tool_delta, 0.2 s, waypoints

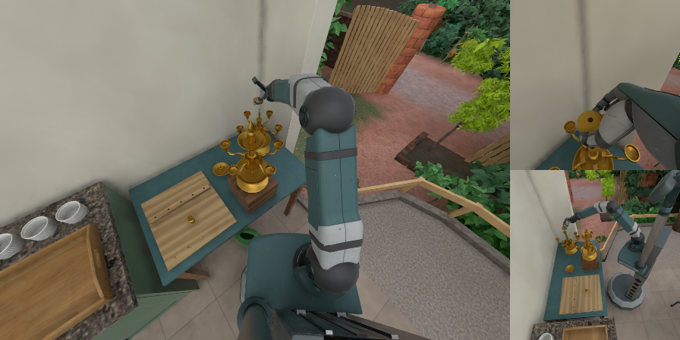R 20 510 767, -55 77 32, 51 1 86, 28, tips 15 17 124, 15 76 126, 6 45 63. Base. Head 3 56. Camera 895, 0 83 56, 100 0 0

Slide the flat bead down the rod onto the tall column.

R481513521498500501485t501516497i502483497m500500500 B500500500
